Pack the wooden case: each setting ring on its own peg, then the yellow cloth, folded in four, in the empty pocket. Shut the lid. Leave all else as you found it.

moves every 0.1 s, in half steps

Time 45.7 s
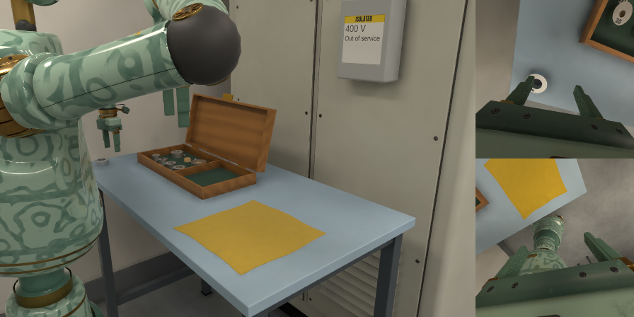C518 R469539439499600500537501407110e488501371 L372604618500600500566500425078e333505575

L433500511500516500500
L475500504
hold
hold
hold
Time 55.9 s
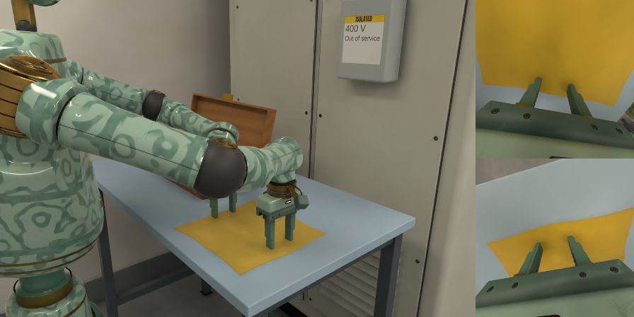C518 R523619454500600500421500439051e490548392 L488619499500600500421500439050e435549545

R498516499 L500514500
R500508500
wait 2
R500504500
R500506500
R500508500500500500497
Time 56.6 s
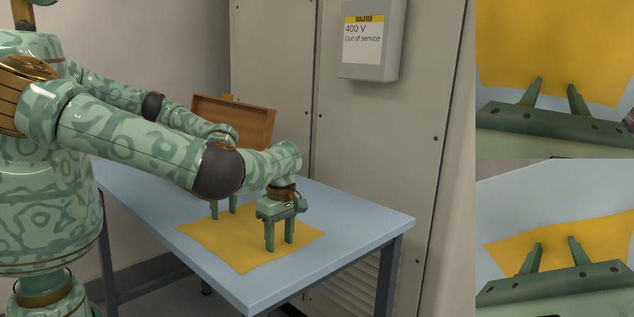C518 R523622454500600500421500439051e489549393 L488620499500600500421500439050e434550545

R500508500500500500496
hold
R502506501500500500503
hold
hold
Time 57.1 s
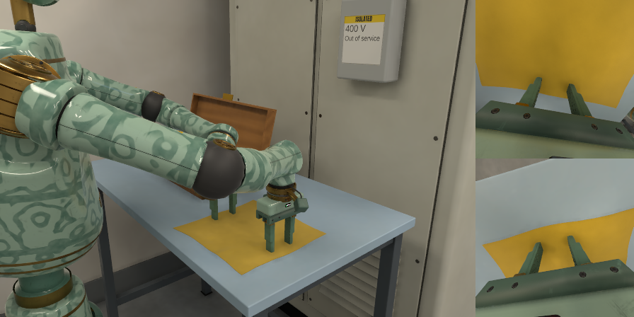C518 R523622454500600499421500439050e490549394 L488620499500600500421500439050e434550545

hold
R501506498503500499490 L500504500500500500490
R502504497503500499490 L500504500498500499490
R502504497500500500490 L501504498499500502490
R502504497500500500490 L501504498499500502490
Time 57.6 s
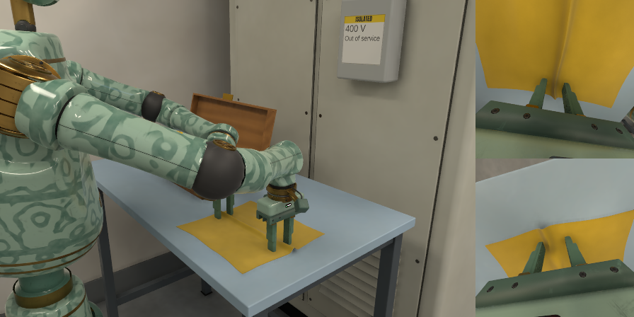C518 R523622454500600500421500439041e490549393 L488620499500600500421500439031e434550545

R502504497500500500490 L501504498500500500490
R502504497501500498490 L501504498500500500490
R502504497501500498490 L499504497500500500490
R502504497500500500490 L500504496500500500490
R502504497500500500490 L501504498500500500494
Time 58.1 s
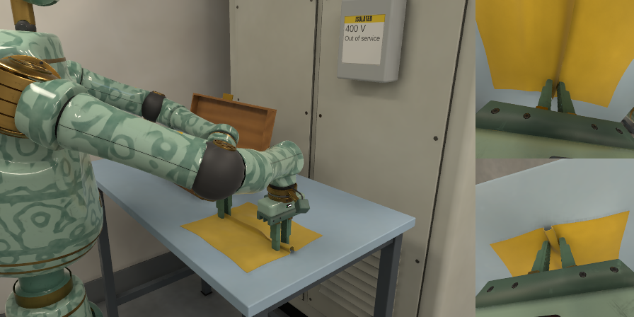C518 R524622454500600500421500439012e489549393 L489620498500600500421500439003e435550544

R502504497500500500490 L501504498499500502494
R502504497500500500494
R501504498500500500494
R501504498500500500495
R501504498500500500495
R501504498500500500495
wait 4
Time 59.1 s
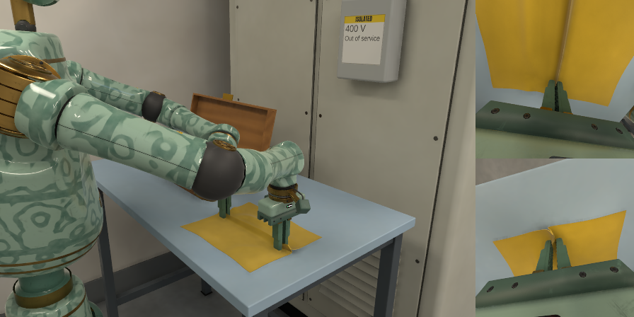C518 R524622453500600501421500439010e489549393 L489620498500600500421500439003e435550544

R501480498 L500480500
R503456499e506484490 L502456501e502484513
R503440502 L504440505
R506440506 L505440508
R513434510 L514434511
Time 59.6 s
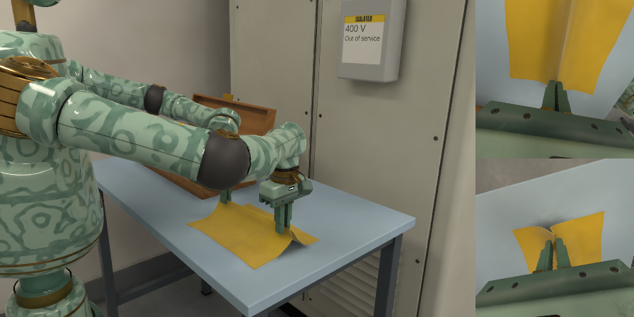C518 R525610454500600501421500439009e491544391 L490608499500600500421500439003e436545546

R520430514 L520430517500500500500
R525428520 L527430521
R528430524 L530432525
R530432525 L531432526
R529436522 L530436525
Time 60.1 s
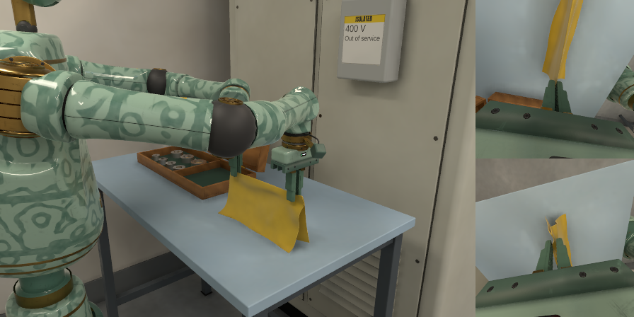C518 R533591460500600501421500439009e494533398 L498590505500600500421500439003e439533547

R518460513 L518460513
R506484506 L505484503
hold
hold
hold
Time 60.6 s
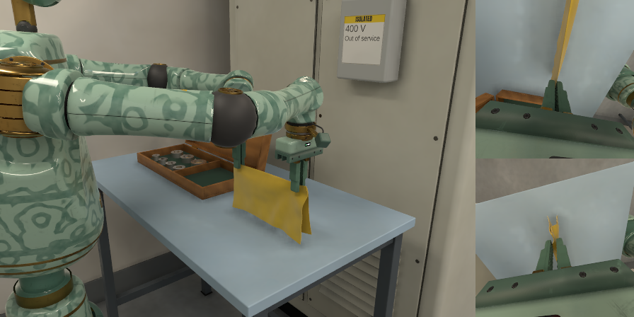C518 R534588461500600501421500439009e494530401 L499586506500600500421500439003e440529547

hold
L497500501
hold
hold
L499500502
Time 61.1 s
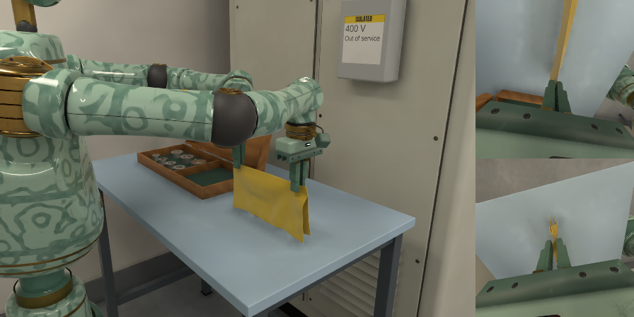C518 R534588461500600501421500439009e494530401 L499586506500600500421500439003e439529547

hold
hold
hold
hold
R484516488499500497500 L484516488501500498500
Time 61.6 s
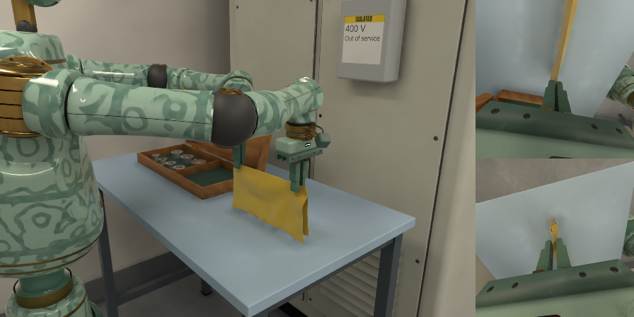C518 R534588461500600501421500439009e494530401 L499586506500600500421500439003e439529547

R469534477503500495500 L468532476503500495500
R463542471504500493500 L462540470506500494500
R465540470507500492500 L462538473507500492500
R465540472508500491500e486540441 L464540474508500491500e491534504
R467540473508500491500 L464540474509500489500
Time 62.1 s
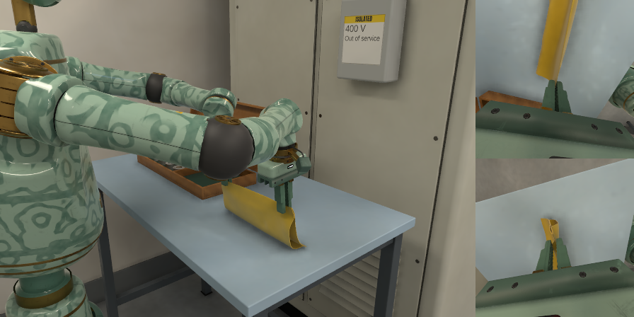C518 R525599454508600506421510439009e492538387 L490597499507600505421509439003e437536549

R465542472509500489500 L463540471509500489500
R465540472509500489500 L465540472509500489500e498516496
R465540472509500489500 L464540474509500489500e502504492
R467540473509500489500 L464540474509500489500e509490489
R467538473509500489500 L464536474508500491500e512488484
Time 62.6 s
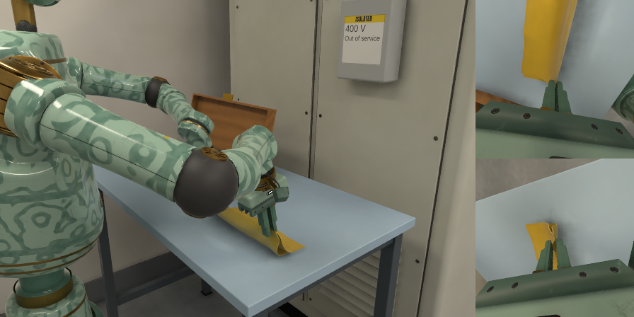C518 R516610447518597513423522440009e487546373 L481608492518597514423522440003e437539547

R467536473508502491500 L464534474508500491500e513492482
R469530474507502492500 L466530475505500491500e515490479
R470530475507500492500 L467528478507500492500e514492476
R470528475507500492500 L469526477507500492500e516492470
R469526477507500492511 L469524477507500492517e517492468
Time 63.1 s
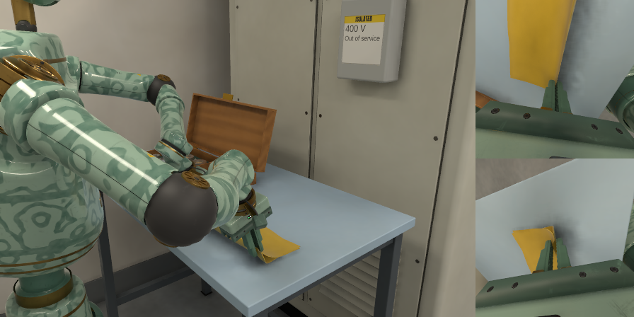C518 R508618441525595520425532442009e480551362 L473616486525595519425532442003e441537541

R480516486 L479514488e511494481
L491504495
R499498502 L500500500
R495494497497500501500 L497496498499500502500
R476476481491500511500 L475474483491500511500
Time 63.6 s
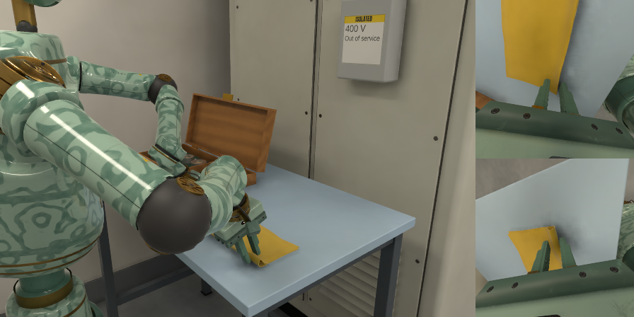C518 R505618439525595519425532442020e478552359 L470617484525595520425532442020e442537538

R460454469483500520500 L460450469483500520500
R469432482479500524500 L469428482480500525500
R486426504479496524509 L487416506482498527500
R498444520484482519500 L498412538486490520500
R500472523492468509508 L499416564491480511500
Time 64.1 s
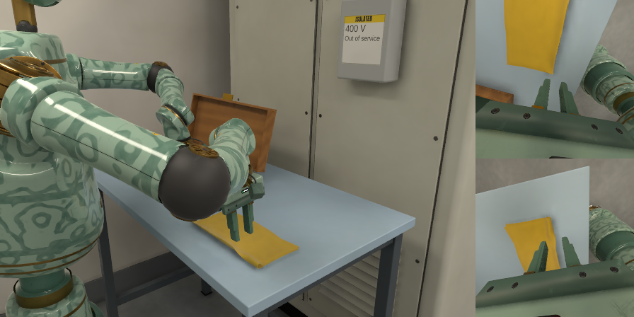C518 R501604438507600506426509433038e484542363 L465597486507600506424509436020e439528547

R498490522496462502500 L497418580494474506500
R498494527499462502509 L496420589497472505500
R501498531497462501500 L495424590497472505500
R499502532497460501509 L497424591497472505500
R499502532497460501500 L497424591498472503500
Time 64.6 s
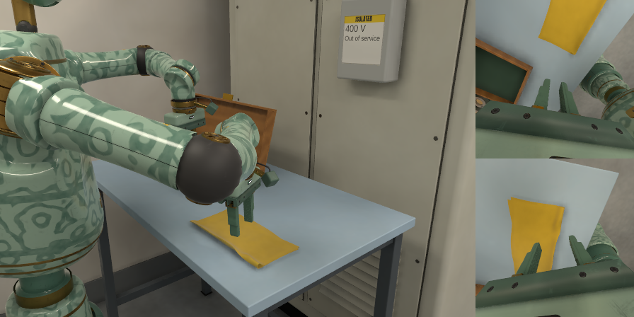C518 R501603446503600506454507411056e488540371 L464577508502600503442503419020e425517566

R499502532499462502509 L495424590496472502500
R499500532497462501500 L496424589496472502500
R499502532497462501504 L497428584498474503500
R501502533498462499500 L498452555498484503500
R499502532498462499500 L499482521499494502500
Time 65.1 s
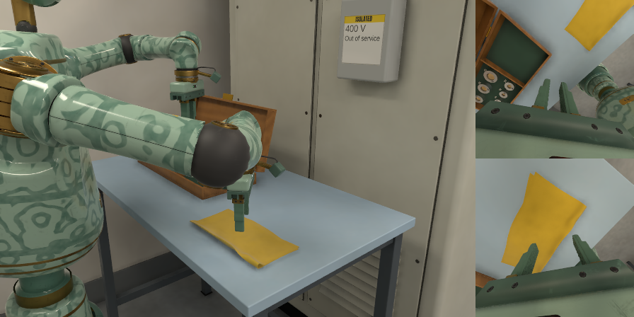C518 R501604454501600505484505401069e491538380 L463561526500600499458500409020e410508576

R501502531498460499500
R501502531497460501500
R499502532497462501500
R499502532498462499500e504500537
R501502533498462499500
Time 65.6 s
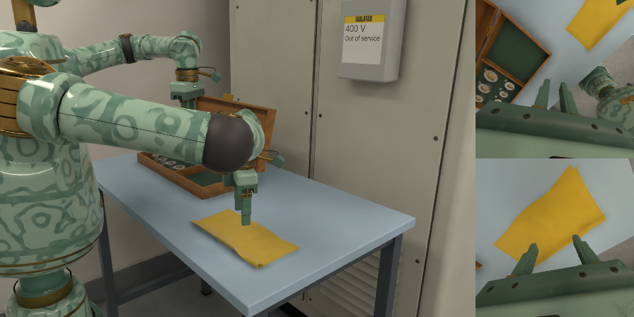C518 R501605463499600502523502403069e493537390 L464561527500600500459500409020e410508576

R499502532498462499500
R501502533498462499500
R501502531498460499500
R499502532499460497500
R501502531499464497500
